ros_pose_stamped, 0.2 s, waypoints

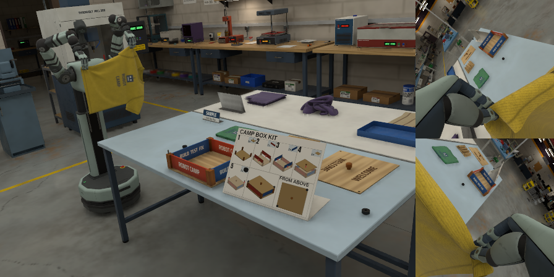R 508 -198 1280, 0 -1 -100, 100 -3 0, 0, tips 12 31 106, 19 42 105, 3 41 105, -11 38 102. L 518 154 1365, -1 0 -100, -100 2 1, 0, tips 12 -32 106, 17 -43 106, 4 -43 106, -10 -38 103. Base. Camera 2954 -1188 1613, -73 59 -34, 65 75 -10
right_pose: {position: {x: 0.5083, y: -0.1978, z: 1.2801}, orientation: {x: 0.717, y: 0.697, z: -0.003, w: 0.002}}
right_gripper: {position: 0.0000}
right_thumb: {thumb_x: 0.0122, thumb_y: 0.0309, thumb_z: 0.1056}
right_index: {index_x: 0.0188, index_y: 0.0419, index_z: 0.1054}
right_middle: {middle_x: 0.0025, middle_y: 0.0415, middle_z: 0.1055}
right_ring: {ring_x: -0.0105, ring_y: 0.0383, ring_z: 0.1018}
left_pose: {position: {x: 0.5175, y: 0.1538, z: 1.3652}, orientation: {x: 0.699, y: -0.715, z: -0.004, w: 0.004}}
left_gripper: {position: 0.0000}
left_thumb: {thumb_x: 0.0120, thumb_y: -0.0320, thumb_z: 0.1055}
left_index: {index_x: 0.0173, index_y: -0.0430, index_z: 0.1057}
left_middle: {middle_x: 0.0040, middle_y: -0.0427, middle_z: 0.1056}
left_ring: {ring_x: -0.0105, ring_y: -0.0384, ring_z: 0.1026}
base: {forward: 0.0000, left: 0.0000, turn_left: 0.000}

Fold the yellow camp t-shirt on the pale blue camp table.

right_pose: {position: {x: 0.5018, y: -0.1978, z: 1.2834}, orientation: {x: 0.717, y: 0.697, z: -0.001, w: 0.004}}
right_thumb: {thumb_x: 0.0157, thumb_y: 0.0580, thumb_z: 0.0938}
right_index: {index_x: 0.0166, index_y: 0.0280, index_z: 0.0994}
right_middle: {middle_x: 0.0044, middle_y: 0.0350, middle_z: 0.1021}
right_ring: {ring_x: -0.0105, ring_y: 0.0389, ring_z: 0.1017}
left_pose: {position: {x: 0.5105, y: 0.1538, z: 1.3688}, orientation: {x: 0.699, y: -0.715, z: -0.002, w: 0.002}}
left_thumb: {thumb_x: 0.0155, thumb_y: -0.0583, thumb_z: 0.0939}
left_index: {index_x: 0.0162, index_y: -0.0273, index_z: 0.0986}
left_middle: {middle_x: 0.0042, middle_y: -0.0352, middle_z: 0.1016}
left_ring: {ring_x: -0.0104, ring_y: -0.0389, ring_z: 0.1024}
